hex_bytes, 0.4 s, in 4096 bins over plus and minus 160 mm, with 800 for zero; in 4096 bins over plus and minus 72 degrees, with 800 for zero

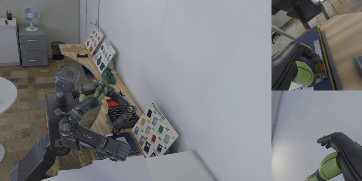R -144 606 1069, 4 -56 83, 90 -34 -27, 96, tips 15 -12 123, 21 106 124, 4 106 125, -13 107 122, -28 104 102. L -14 1267 1540, 0 100 0, 86 0 52, 19, tips 15 -30 125, 24 -64 126, 6 -64 126, -10 -40 66, -21 -39 59. Base. Camera 2117, 5 50 87, 99 -10 0

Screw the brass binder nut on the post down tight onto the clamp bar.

7FF8057FC8008008000008008008008008008008008008008008008008008008007F27EB7FF7F87F9C9EF9E80D7D37EF8008008008008117F88018017C78117FC7C5800800800
